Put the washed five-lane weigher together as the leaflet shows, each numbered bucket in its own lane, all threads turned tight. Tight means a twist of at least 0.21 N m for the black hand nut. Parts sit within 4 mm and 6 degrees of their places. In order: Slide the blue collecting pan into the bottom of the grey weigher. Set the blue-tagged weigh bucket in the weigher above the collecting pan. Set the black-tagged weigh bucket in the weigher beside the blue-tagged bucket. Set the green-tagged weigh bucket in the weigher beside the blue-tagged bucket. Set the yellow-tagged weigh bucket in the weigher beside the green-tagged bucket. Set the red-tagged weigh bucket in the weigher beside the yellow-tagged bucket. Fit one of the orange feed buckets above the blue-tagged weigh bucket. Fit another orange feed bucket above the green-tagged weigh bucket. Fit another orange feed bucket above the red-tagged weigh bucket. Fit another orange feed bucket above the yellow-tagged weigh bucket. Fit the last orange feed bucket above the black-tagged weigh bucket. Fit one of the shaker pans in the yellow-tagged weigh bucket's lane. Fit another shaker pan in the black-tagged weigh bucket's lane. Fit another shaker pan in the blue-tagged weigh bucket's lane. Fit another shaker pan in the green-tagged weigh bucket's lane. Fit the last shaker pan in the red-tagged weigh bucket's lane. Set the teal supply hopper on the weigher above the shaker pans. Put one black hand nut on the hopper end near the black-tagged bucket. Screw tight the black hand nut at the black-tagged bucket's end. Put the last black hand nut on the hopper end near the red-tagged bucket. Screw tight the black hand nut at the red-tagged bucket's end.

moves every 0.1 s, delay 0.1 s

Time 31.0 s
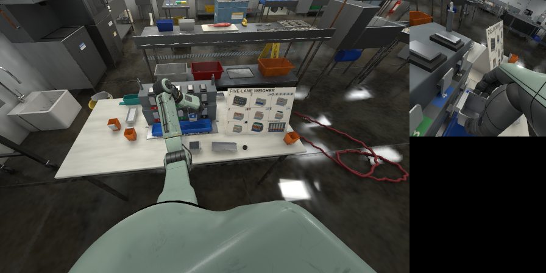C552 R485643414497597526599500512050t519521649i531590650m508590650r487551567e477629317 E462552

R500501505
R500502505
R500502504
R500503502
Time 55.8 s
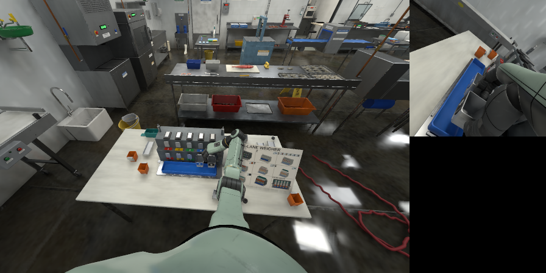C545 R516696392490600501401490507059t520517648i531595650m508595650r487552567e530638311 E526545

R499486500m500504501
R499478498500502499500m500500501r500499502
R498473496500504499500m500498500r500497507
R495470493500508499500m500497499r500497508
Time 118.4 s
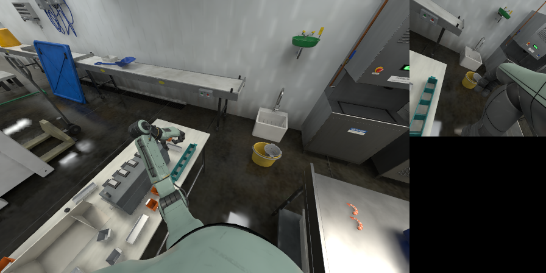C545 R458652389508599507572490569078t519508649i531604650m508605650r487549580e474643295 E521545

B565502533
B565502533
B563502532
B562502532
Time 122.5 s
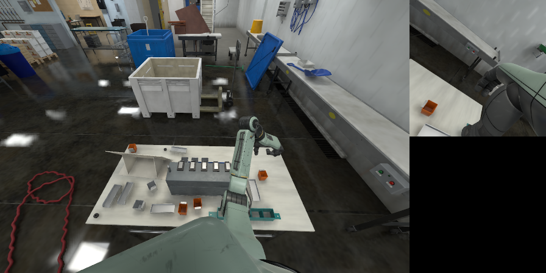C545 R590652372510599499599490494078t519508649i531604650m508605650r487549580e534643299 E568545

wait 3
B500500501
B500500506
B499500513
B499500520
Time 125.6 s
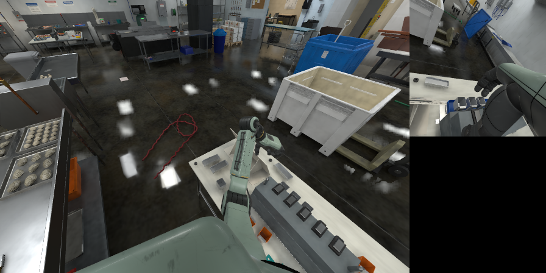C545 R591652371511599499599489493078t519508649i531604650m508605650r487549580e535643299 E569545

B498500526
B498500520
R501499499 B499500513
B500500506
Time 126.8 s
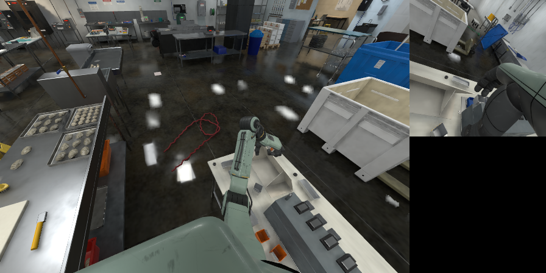C545 R591652371511599499599489493078t519508649i531604650m508605650r487549580e535643298 E569545

hold
hold
hold
hold
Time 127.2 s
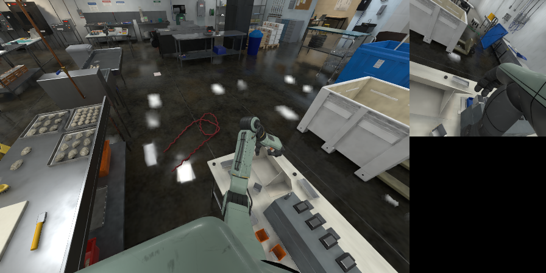C545 R591652371510599499599490493078t519508649i531604650m508605650r487549580e535643299 E569545

hold
hold
E491500
E468500
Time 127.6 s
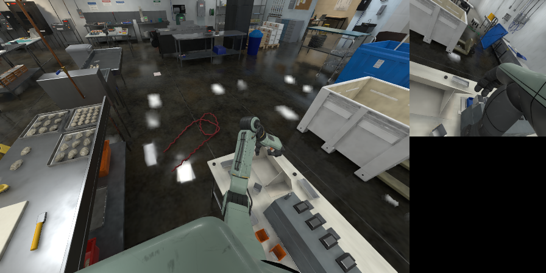C545 R591652371510599499599490493078t519508649i531604650m508605650r487549580e534643299 E569545

E435500
E402500
E378500
E367500
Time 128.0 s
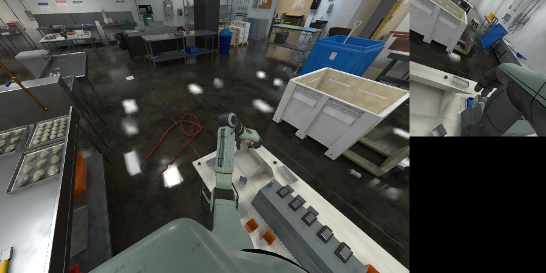C545 R557652387510599501598490516078t519508649i531604650m508605650r487549580e519643304 E555545

E371500
E390500
E421500
hold
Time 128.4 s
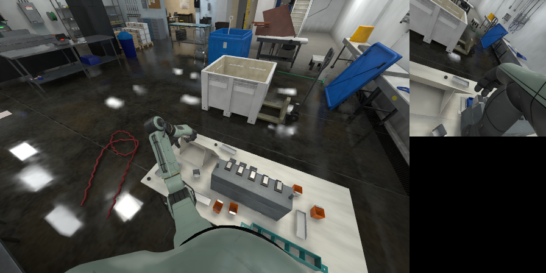C545 R466652391508599507575490565078t519508649i531604650m508605650r487549580e478643300 E524545

hold
hold
hold
hold
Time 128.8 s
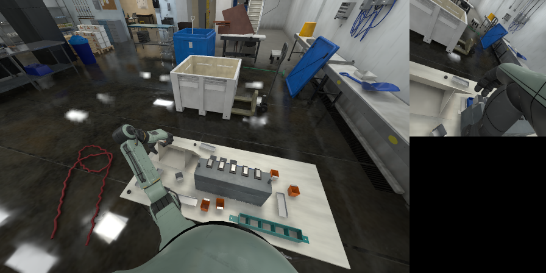C545 R442652383507599508564490576078t519508649i531604650m508605650r487549580e467643295 E515545

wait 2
R500501500
R500504500e500505500
R500510500e500511500
R500516500e500516500
R500521500e501520499
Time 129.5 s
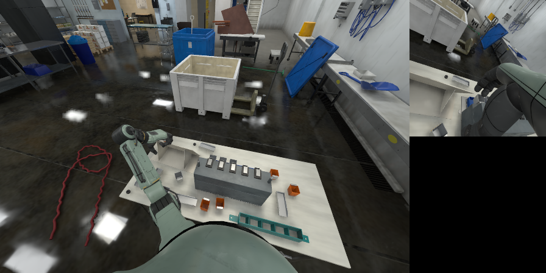C545 R442652383507599508564490576078t519508649i531604650m508605650r487549580e467643295 E515545

R500525500e501522498
R500524500e501522499
R501521500e500521500
R501520500e500521500
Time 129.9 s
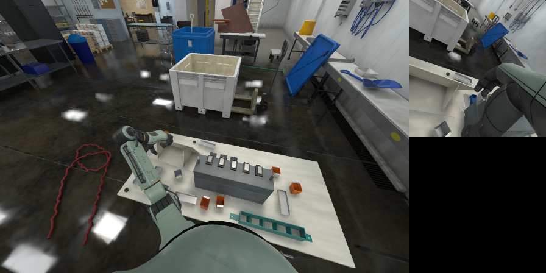C545 R442654383507599508564490576078t519508649i531604650m508605650r487549580e468644294 E515545

R500520500e500521500
R500520500e500521500
R500520499e500521500
R500522499e500521499
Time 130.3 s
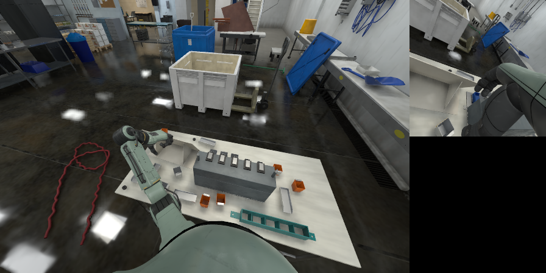C545 R442654383507599508564490576078t519508649i531604650m508605650r487549580e468644294 E515545

R500520500e500520500
R500520500e500520500
R500519500e500520500
R500520500e500520500
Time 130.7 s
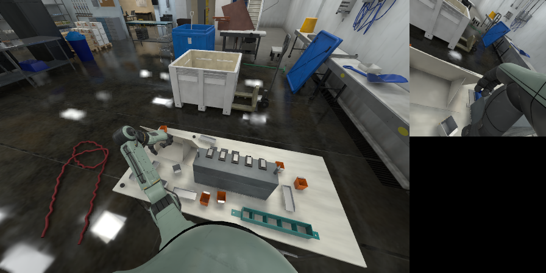C545 R442654383507599508564490576078t519508649i531604650m508605650r487549580e468644294 E515545

R500520500e500520500
R501520500e500520500
R501517500e499519501
R500512500e498517502
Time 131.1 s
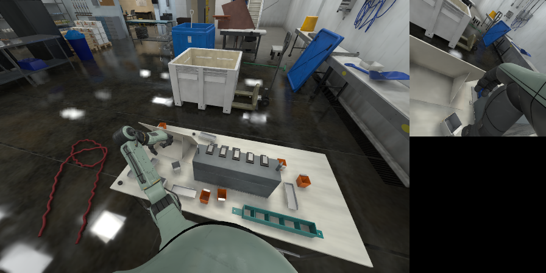C545 R442654383507599508564490576078t519508649i531604650m508605650r487549580e468644294 E515545

R500505500
hold
hold
hold
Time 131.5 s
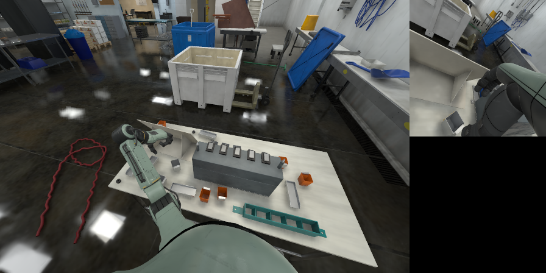C545 R442652383507599508564490576078t519508649i531604650m508605650r487549580e467643295 E515545

R500501500
hold
R502505501500502500500
R505512502500506500500
R508523503500510500500
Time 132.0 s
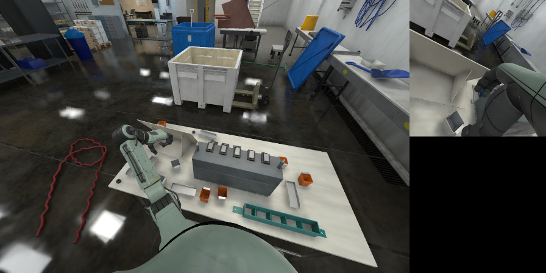C545 R443654383507599508566490574078t519508649i531604650m508605650r487549580e468643295 E515545

R511534505500514500500
R514544507501518500500
R516550508501521500500
R516549507500520500500
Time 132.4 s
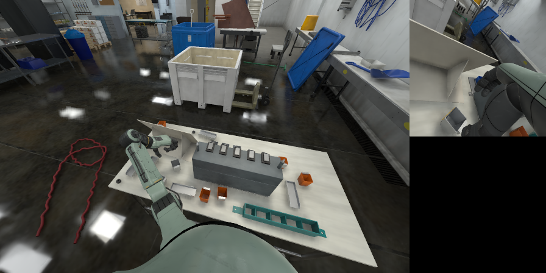C545 R447667385508599506579489560078t519508649i531604650m508605650r487549580e469644295 E515545

R514544506500516500500
R509534504500510501500
R505523501500505501500
R502511500500502500500
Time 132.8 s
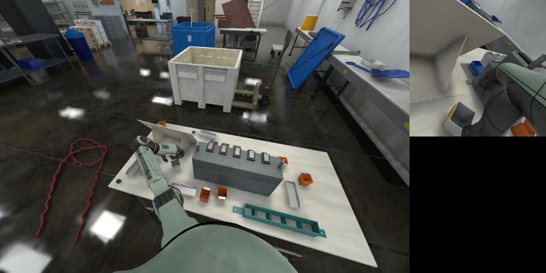C545 R453687388510599504592490539078t519508649i531604650m508605650r487549580e469641299 E515545

R501504500
hold
hold
R499505499
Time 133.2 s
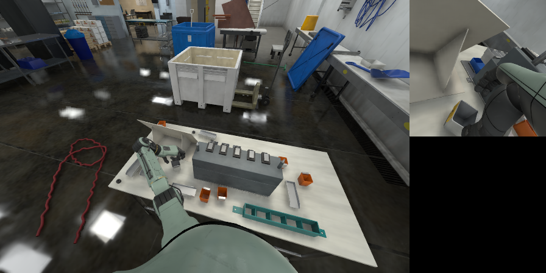C545 R454690388510599504592490537078t519508649i531604650m508605650r487549580e470641299 E515545

R499511499
R499515500501499500500
R499516500
R500517499
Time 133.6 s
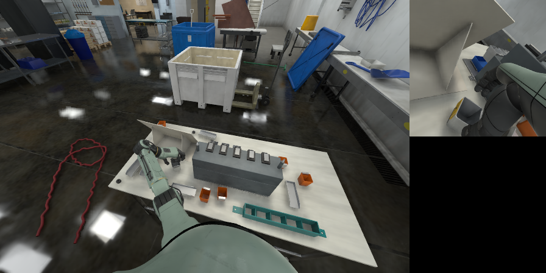C545 R453695388510599504592489538078t519508649i531604650m508605650r487549580e470641299 E515545

R500515500
R500512500
R500509500
hold
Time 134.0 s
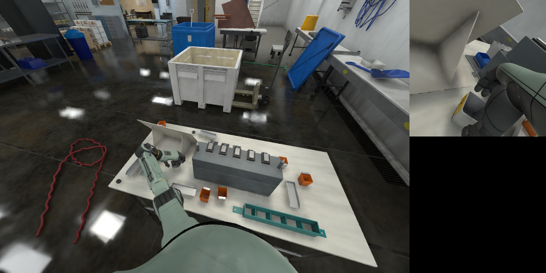C545 R453702388510599504592489538078t519508649i531604650m508605650r487549580e469641299 E515545

R500501500
Rt500503500i500498500m500498500
Rt500506500i500494500m500495500
Rt500509500i500491500m500491500
Rt500511500i500489500m500490500
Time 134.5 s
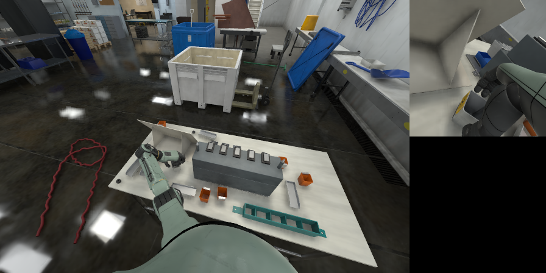C545 R453702388510599505592489538067t519513649i531599650m508600650r487549580e469641299 E515545

Rt500511500i500489500m500489500
Rt500510500i500489500m500489500
Rt500504500i500501500m500495500
Ri499499500m500499499r500500499
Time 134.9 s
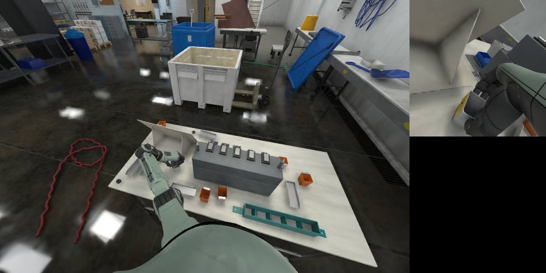C545 R453702388510599505592489538051t519520649i531590650m508590651r487549580e469641299 E515545

Rt501510498i499497499m500497498r500500496
Rt501514498i499492499m500494498
Rr500500496
Rt501515498i499491499m500491498r500500497
Rr500500497
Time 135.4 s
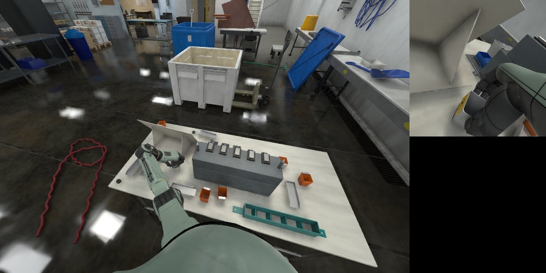C545 R453702388510599504592489538051t519521649i531590650m508591650r487549576e470641299 E515545

Rr500500497
Ri500492499r500501497
R500498500
R500491500r500501497
